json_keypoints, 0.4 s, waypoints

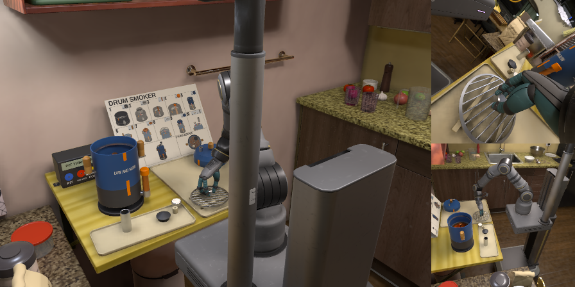R 391 -72 37, 0 0 -100, 0 100 0, 14, tips 13 24 105, 21 49 106, 6 53 105. Base. Camera -489 519 718, 74 -52 -43, -57 -82 0
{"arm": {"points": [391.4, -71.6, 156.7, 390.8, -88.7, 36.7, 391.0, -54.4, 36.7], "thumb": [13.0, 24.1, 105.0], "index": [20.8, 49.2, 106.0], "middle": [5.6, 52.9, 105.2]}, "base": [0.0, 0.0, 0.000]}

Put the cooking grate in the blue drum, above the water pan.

{"arm": {"points": [391.3, -72.3, 159.5, 390.6, -82.2, 39.5, 390.7, -62.2, 39.6], "thumb": [13.4, 34.4, 102.5], "index": [19.4, 43.5, 104.4], "middle": [5.2, 49.3, 104.1]}, "base": [0.0, -0.1, 0.000]}
